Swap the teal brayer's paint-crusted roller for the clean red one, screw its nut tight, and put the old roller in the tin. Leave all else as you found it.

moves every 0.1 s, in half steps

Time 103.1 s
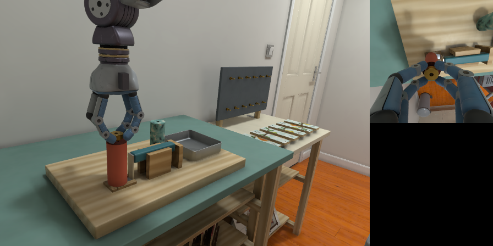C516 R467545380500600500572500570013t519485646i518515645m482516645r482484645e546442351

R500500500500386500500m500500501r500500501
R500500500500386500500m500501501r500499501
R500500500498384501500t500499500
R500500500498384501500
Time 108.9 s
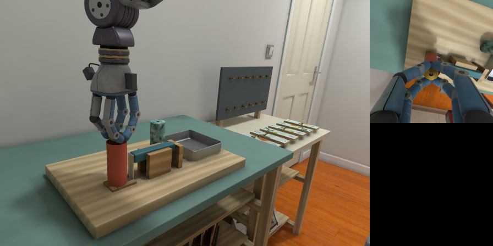C516 R467545380500600500558500581000t519492645i518507645m482508645r482492645e546442351

R500500500500614500500
R500500500500614500500
R499500498502614499500
R500500500502608499500
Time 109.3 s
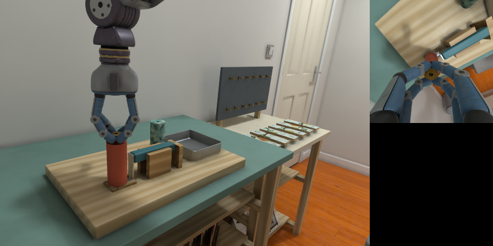C516 R467545380500600500599500512000t519492645i518507645m482508645r482492645e547442351

R500500500500570500500
hold
Rt499505498i501491497m501491496r501510496
Rt499504499i501494498m501493497r501508497
Rt499503499i500495498m500495498r500506498
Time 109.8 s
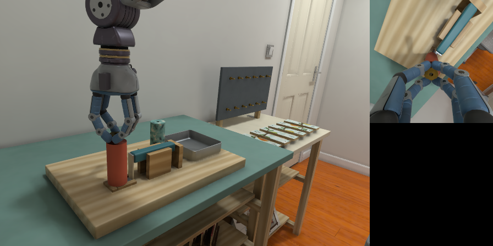C516 R467545380500600500598500481000t519492646i518508646m482508646r482492646e547442351

Rt500501499i500498499m500498499r500502499
R500500500500498500500t500500499i500500499m500499500r500500499
R500500500500496500500m500501500
R500500500500494500500t500499500i500500499r500500499
R500500500500488500500i500501500m500501500r500499500
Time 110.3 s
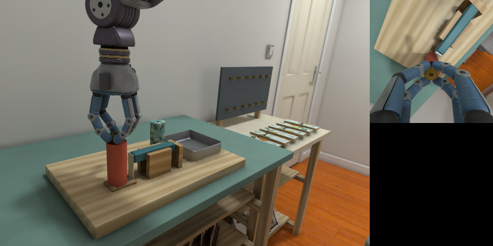C516 R467545380500600500599500484002t519491645i518509646m482509646r482490646e547442351

R500500500500476500500t500497500i500503500m500503500r500497500
R500500500500440500500t499493500i500506500m500507500r500494500
R500500500500406500500t499492501i500507501m500508501r500493501
R500500500500390500500t499494501i500506501m500507501
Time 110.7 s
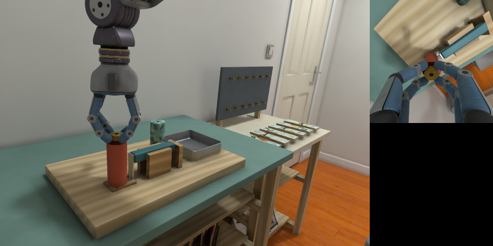C516 R467545380500600500597500525014t519484646i518515646m482515646r482485646e546442351

R500500500500386500500t500498501i500502501m500502501r500498501
R500500500500386500500t500501500
R500500500498386501500r500501500
R500500500498386501500m500499500
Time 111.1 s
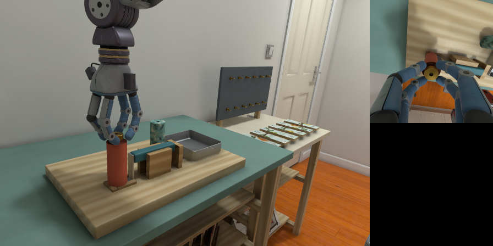C516 R467545380500600500547500588018t518483646i518517647m482517647r482483647e546442351

R500500500500384500500
R500500500501384502500
R500500500498386501500
R500498500500386500500
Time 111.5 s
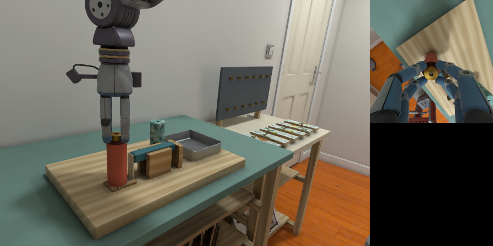C516 R467545380500600500466500594017t518483646i518517647m482517647r482483647e546442351

R498500501500386500500
R500500500498386501500
R500502500498386501500
R500500500500386500500
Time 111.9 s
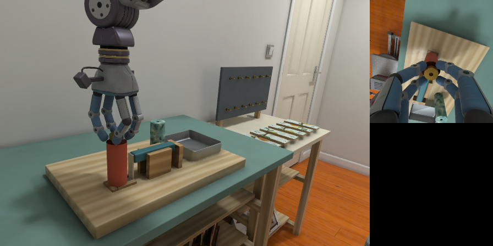C516 R467545380500600500407500538017t518483646i518517647m482517647r482483647e546442351

R500500500500384500500
R500500500500384500500
R500498500498386501500
R500500500498386501500
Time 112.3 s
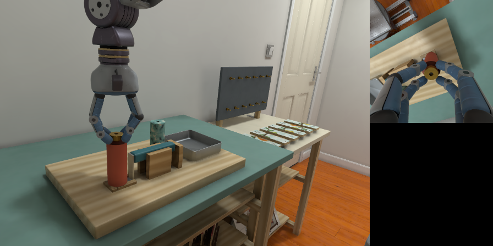C516 R467545380500600500410500456017t518483646i518517647m482517647r482483647e546442351

R500500500500386500500
R500500500501386502500
R500500500501386502500
R500500500500386500500
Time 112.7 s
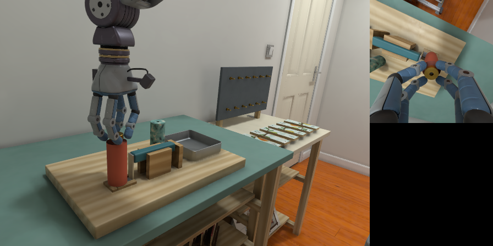C516 R467545380500600500472500404017t518483646i518517647m482517647r482483647e547442351

R499500498500386500500
R500500500500384500500
R500500500500384500500
R500500500500386500500
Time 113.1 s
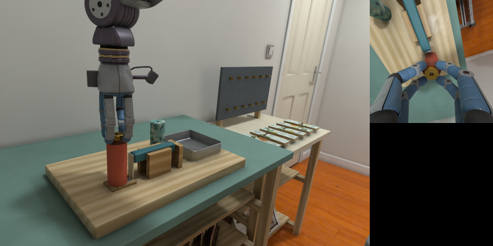C516 R467545380500600500553500415017t518483646i518517647m482517647r482483647e546442351

R500500500498394501500
R500500500500432500500
R500500500500474500500
R500500500
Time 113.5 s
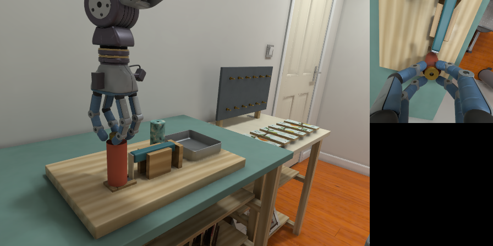C516 R467545380500600500588500452017t518483646i518517647m482517647r482483647e546442351

hold
hold
hold
Rt500503500i500496500m500496500r500504500
R500500500500502500500t500504500i500494500m500495500r500505500
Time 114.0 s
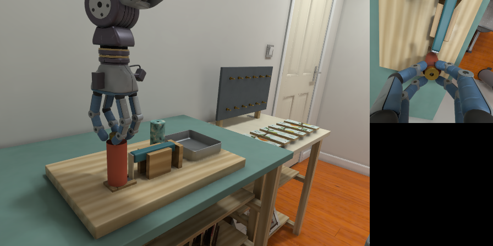C516 R467545380500600500587500452014t518485646i518515647m482515647r482485647e546442351

R500500500500504500500t500504500i500494500m500495500r500505500
R500500500500506500500t500504500i500495500m500495500r500505500
R500500500500512500500t500502499i500496498m500496498r500504498
R500500500500526500500t500504498i500491496m500492496r500508496
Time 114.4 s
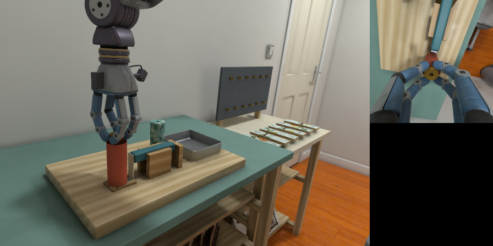C516 R467545380500600500584500445006t518488646i518511647m482511646r482489646e546442351

R500500500500560500500t500507496i500487493m500487494r500512494
R500500500500594500500m500489495
R500498500502610499500t500507498m500490496r500511496
R500498500502614499500i500491496
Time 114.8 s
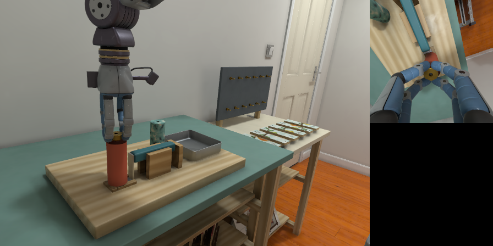C516 R467545380500600500531500405000t519491645i518507645m482508645r482491645e546442351

R500498500500614500500
R500498500500614500500i500490496m500490496r500511495
R500498500499616498500i500489496m500489496
R500498500499616498500
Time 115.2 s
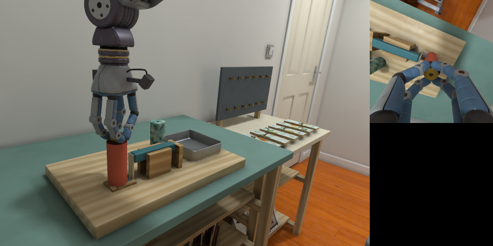C516 R467545380500600500450500413000t519491645i518507646m482508645r482492645e546442351

R500498500500614500500
R500498500500614500500
R500498500500614500500
R500500500500616500500
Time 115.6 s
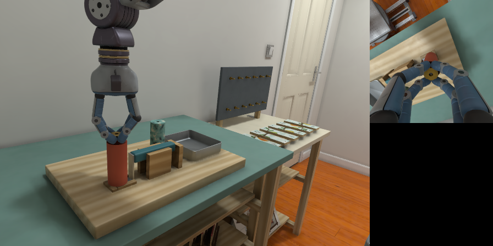C516 R467545380500600500402500478000t519491646i518507646m482507645r482492646e546442351

R500498500500616500500
R500498500500614500500
R500498500502614499500
R500500500502614499500
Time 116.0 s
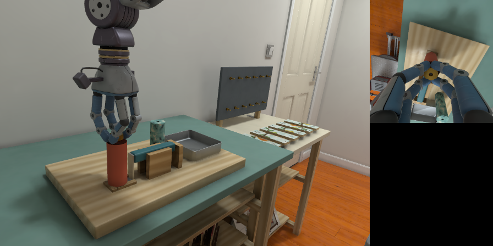C516 R467545380500600501419500558000t519491646i518507646m482507646r482492646e546442351

R500500500500614500500
R500498500500616500500
R500498500500616500500
R499498498500614500500
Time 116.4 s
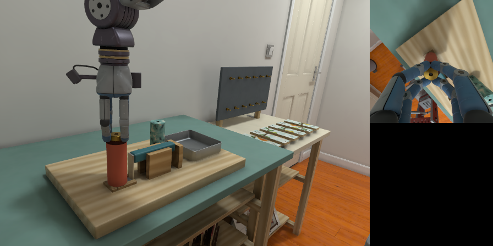C516 R467545380500600500489500599000t519491646i518507646m482508646r482492646e546442351

R500498500500614500500
R500498500500614500500
R500498500500616500500
R499498498500616500500
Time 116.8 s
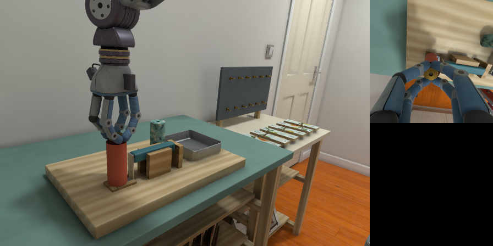C516 R467545380500600500566500575000t519491646i518507646m482508646r482492646e546442351

R500500500500614500500
R500500500499614498500
R500498500499614498500
R499498498502608499500
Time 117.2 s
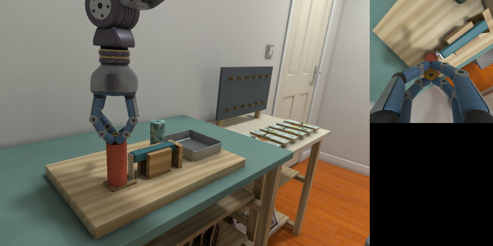C516 R467545380500600500600500502000t519491646i518507646m482508646r482492646e546442351

R500498500502568499500
R500498500500526500500
hold
hold
Ri501492496m501492496r501509496
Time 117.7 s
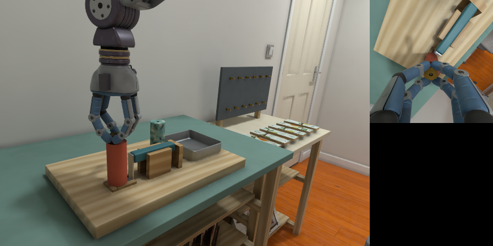C516 R467545380500600500598500481000t519491646i518507646m482507646r482492646e546442351

R500498500500498500500t500502499i500497499m500497499r500503499
R500498500500496500500t500499500i500501500m500501500r500499500
R500498500500494500500
R500500500500488500500t500499500m500501500
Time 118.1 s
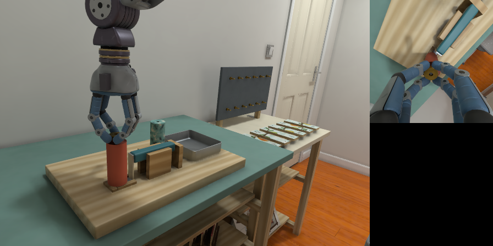C516 R467545380500600500599500485003t519490646i518509646m482509646r482490646e546442351

R500500500500474500500t500499500i500501500r500500499
R500500500500440500500t500497500i500502500m500503500r500497500
R500500500500406500500t499494500i500507499m500507500r500495500
R500500500500390500500t499493500i500507499m500509500r500494500
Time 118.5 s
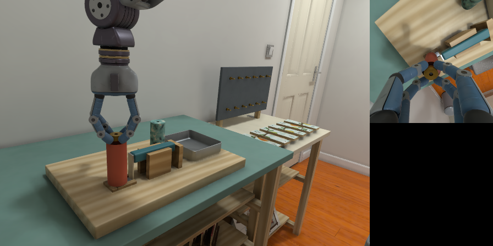C516 R467545380500600500594500535013t519485646i518514646m482513646r482486646e546442351

R500500500500388500500i500507499r500496500
R500500500498386501500t500499501i500502501m500502501r500499501
R500500500498386501500
R500500500500386500500
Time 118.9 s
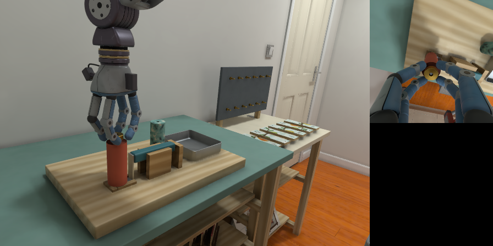C516 R467545380500600500538500592019t519483647i518518647m482517647r482483647e546442351

R500500500501386502500
R500500500498386501500i500499500
R500500500498386501500
R500500500500386500500
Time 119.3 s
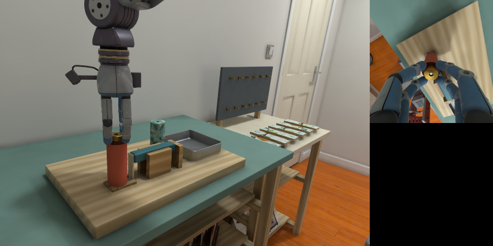C516 R467545380500600500457500590018t519483647i518517647m482517647r482484647e546442351

R500500500501386502500
R500500500500386500500
R500500500500386500500
R500500500498386501500
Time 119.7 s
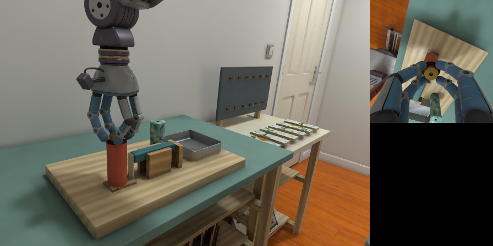C516 R467545380500600500404500529018t519483647i518517647m482517647r482484647e546442351

R500500500498386501500
R500500500500386500500
R500500500500386500500
R500500500500386500500
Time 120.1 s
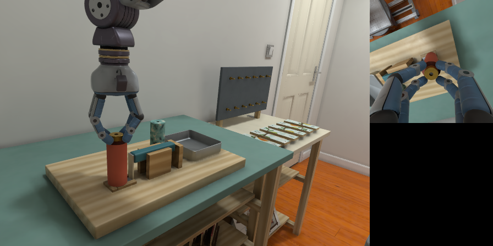C516 R467545380500600500414500449018t519483647i518517647m482517647r482484647e546442351

R500500500500386500500
R500500500500386500500
R500500500500394500500
R500500500500432500500
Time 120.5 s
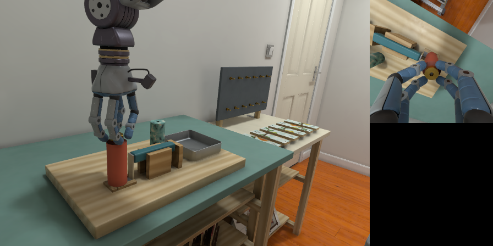C516 R467545380500600500475500403018t519483647i518517647m482517647r482484647e546442351

R500500500500474500500
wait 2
Rt500502500i500498500m500498500r500503500
R500500500500502500500t500505500i500495500m500495500r500506500
R500500500500504500500t500505500i500495500m500495500
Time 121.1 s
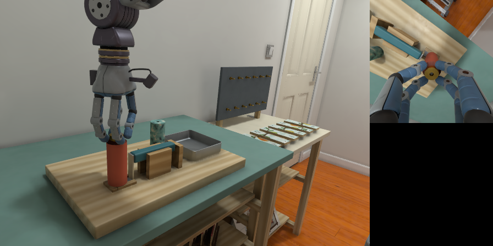C516 R467545380500600500479500402014t519485647i518515647m482515647r482486647e546442351

R500500500500506500500t500505500i500495500m500495500r500506500
R500500500500512500500t500505500i500499500m500495500r500506500
R500500500500526500500t500503500m500497500r500507500
R500500500500558500500t500503499i500495498m500496498r500505498
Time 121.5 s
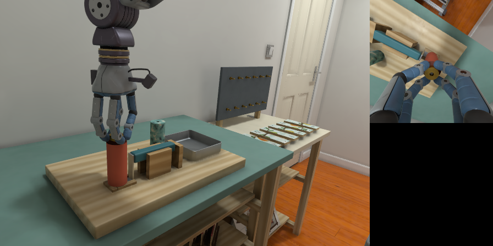C516 R467545380500600500469500405008t519489647i518513647m482512648r482491648e546442351

R499500498500588500500t500506496i500489495m500490495r500509495
R499500498500604500500t500509495i500484493m500486493r500512493
R500500500500606500500r500513493
R500498500500608500500i500488495r500512494
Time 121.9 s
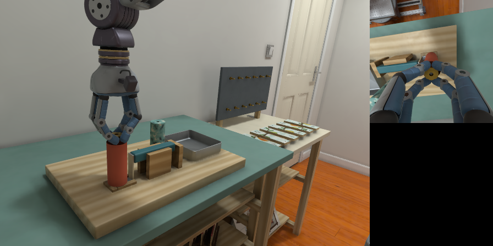C516 R467545380500600500415500447001t519492645i518509646m482507645r482493646e546442351

R500498500500608500500
R500498500500608500500
R500498500500608500500
R500498500500608500500
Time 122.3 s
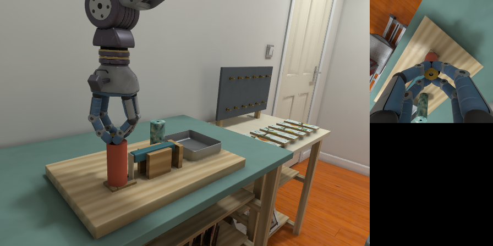C516 R467545380500600500403500523001t519492645i518509646m482507645r482493646e546442351

R500498500500608500500
R500498500500608500500
R500498500502606499500
R498498501501606498500
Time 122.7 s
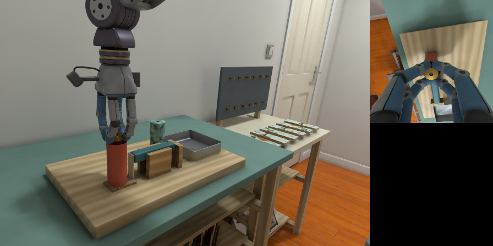C516 R467545380500600500447500585001t519492645i518509646m482507645r482493646e546442351

R499498498500600500500
R500498500500566500500
R500498500
hold
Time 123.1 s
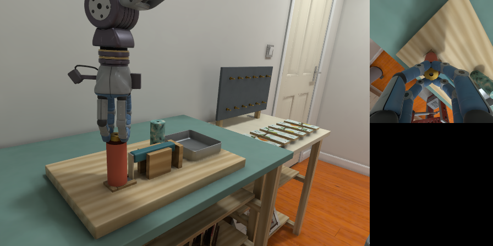C516 R467545380500600500492500600000t519492645i518507645m482508645r482494646e546442351

hold
R500498500500544500500
R499498498500582500500
R500498500500564500500
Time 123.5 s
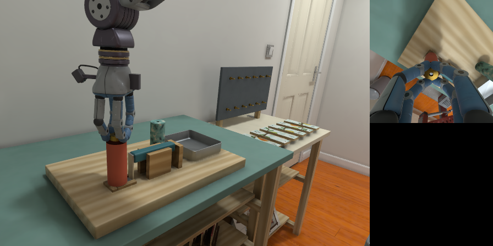C516 R467546380500600500521500598000t519492645i518505645m482508645r482496645e546442351

R500498500500526500500
hold
hold
R499496498500520500500
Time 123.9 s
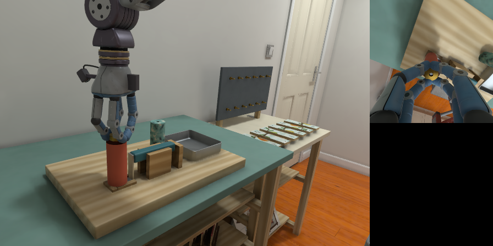C516 R467546380500600500531500595000t519492645i518504644m482508645r482497645e546442351

R499496498500538500500
R500496500500530500500t499507498
Ri500494497m500488495
hold
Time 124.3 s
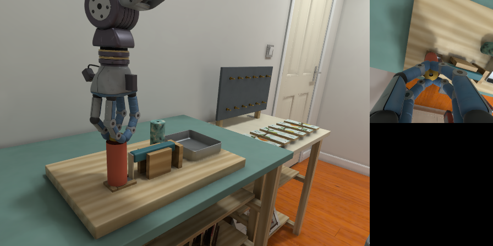C516 R467545380500600499547500588000t519494646i518503644m482509646r482497645e546442351

Rt499507497m500487495r500509495
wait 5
R500496500500516500500
R500496500500526500500
R500496500502522501500
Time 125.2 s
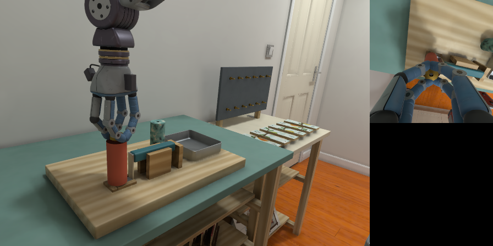C516 R467545380500600499554500584000t519494645i518502644m482508645r482499644e546442351

hold
R499496498500504500500
hold
hold
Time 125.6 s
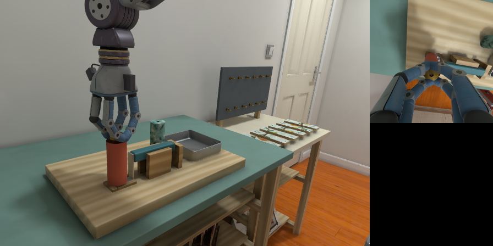C516 R467545380500600500557500582000t519494645i518502644m482508645r482500644e546442351

Ri500494497r500506497
Rt499502498i500500499m500493497r500500499
Rt499494501i500510502m500504500r500489502
Rt499488501i500517503m500511501r500482503
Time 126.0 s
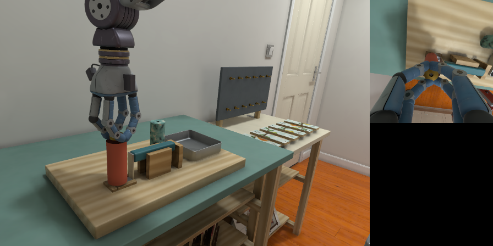C516 R467545380500600500557500582000t519491645i518502643m482509645r482499643e546442351

Rt499488501i500519503m500512501r500480503
Rt500488502i500521504m500512502r500477504
Rt500490502i500524505m500510502r500474505
Rt500497501i500519503r500482502
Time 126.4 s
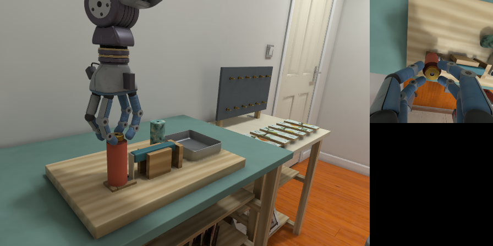C516 R467545380500600500558500582029t518478647i518523647m482522647r482477647e546442351

Rt500502500i500502500m500499500r500499500
Ri500495500r500505500
Rm500497500r500507500
Ri500495500
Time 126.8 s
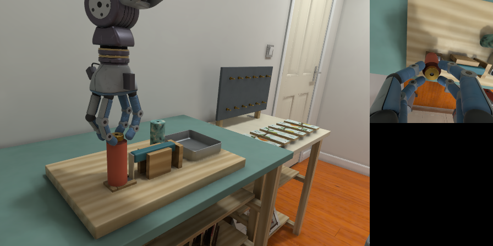C516 R467545380500600500558500581025t518480647i518521647m482520647r482479647e546442351

R500498500
hold
hold
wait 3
R500504500
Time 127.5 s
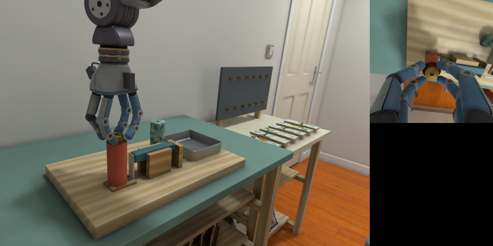C516 R467545380500600500558500581023t518481647i518519647m482519647r482480647e546442351

hold
hold
hold
R500478500t500499500i500501500m500501500r500499500
